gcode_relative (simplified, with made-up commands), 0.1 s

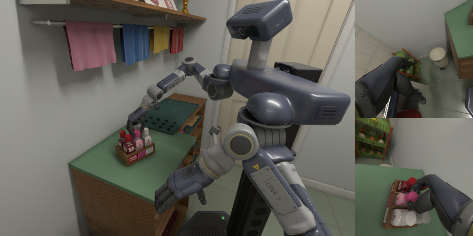R 500 -216 169, 0 0 -100, 92 39 0, 24, tips 15 27 124, 23 65 125, 6 66 125, -10 43 56, -22 42 51. L 293 294 264, 0 0 -100, -100 0 0, 96, tips 15 12 123, 21 -106 124, 4 -106 125, -13 -107 122, -28 -104 102. Base. Camera 335 617 678, -5 -89 -45, -100 4 4

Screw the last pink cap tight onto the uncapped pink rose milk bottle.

T1 G91 G1 X0.0 Y1.2 Z-0.1 A0.1 B-0.1 C-8.0 S8.8
T2 G91 G1 X0.0 Y-0.4 Z0.1
